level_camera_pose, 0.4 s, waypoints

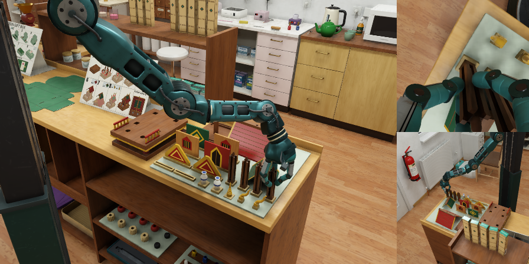R 262 684 883, 0 100 0, -83 0 56, 15, tips 0 -7 153, 19 11 153, -16 9 152. Base. Camera 1627, 1 50 87, 100 -2 0
R565671471500600500417500556015t500500500i500500500m500500500 B500500500

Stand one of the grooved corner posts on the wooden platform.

R565671471500600501418499557000t500509494i486492493m514492492
